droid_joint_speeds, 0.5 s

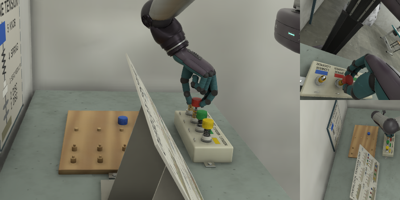R joints -44 79 -58 107 -117 -85 -36, 342 2 89, 0 0 -100, -97 26 0, 17, tips 15 29 125, 24 61 125, 7 62 125, -10 43 56, -22 42 51. Torso joints 842. Base. Camera 511 1062 423, -4 -95 -30, -100 3 5

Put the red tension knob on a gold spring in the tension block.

[0.01, 0.03, 0.03, -0.02, 0.02, 0.02, 0.01, 0.97, 0.000, 0.000, 0.000, 0.000, 0.000, 0.000, 0.000, 0.000, 0.000, 0.000, 0.000, 0.000, 0.000, 0.000, 0.000, 0.000, 0.000, 0.000, 0.000]
